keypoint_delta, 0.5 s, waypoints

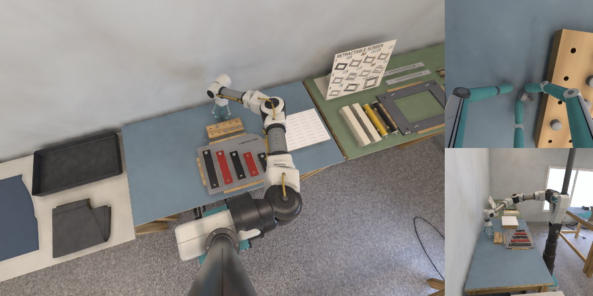R -8 1124 658, -2 99 -11, -12 -12 -99, 25, tips 0 -19 200, 16 9 200, -17 10 199. Base. Camera 1138, 0 93 36, 100 0 0

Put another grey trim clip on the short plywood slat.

R499502500498497473504503523t500516496i485491494m515491495
